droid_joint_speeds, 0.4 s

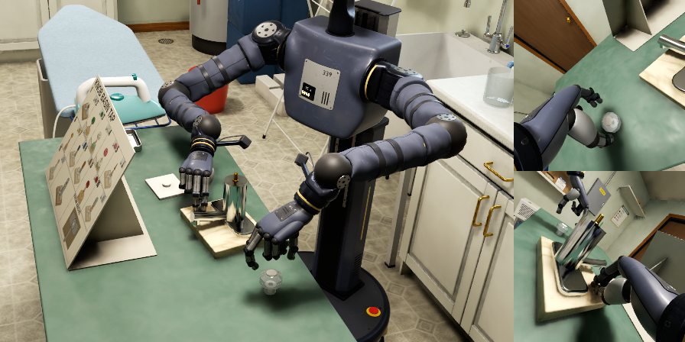R joints 59 27 -70 102 22 -43 46, 604 47 36, 41 32 -85, 67 53 52, 0, tips 16 48 122, 25 53 126, 6 51 126, -10 42 58, -22 42 53. L joints 100 51 -101 68 104 -53 -12, 677 339 86, -1 -1 -100, -90 44 0, 67, tips 15 -6 125, 24 -88 126, 6 -87 125, -10 -41 66, -22 -39 60. Torso joints 629. Camera 1540 1027 919, -66 -57 -50, -68 73 6

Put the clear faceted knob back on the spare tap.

[0.00, 0.00, 0.00, 0.00, 0.00, 0.00, 0.00, 1.00, 0.000, 0.000, 0.000, 0.000, 0.000, 0.000, 0.000, 0.000, 0.000, 0.000, 0.000, 0.000, 0.000, 0.000, 0.000, -0.09, 0.00, 0.01, -0.03, -0.01, 0.07, -0.04, 0.31, 0.000, 0.000, 0.000, 0.000, 0.000, 0.000, 0.000, 0.000, 0.000, 0.000, 0.000, 0.000, 0.000, 0.000, 0.000, 0.000]
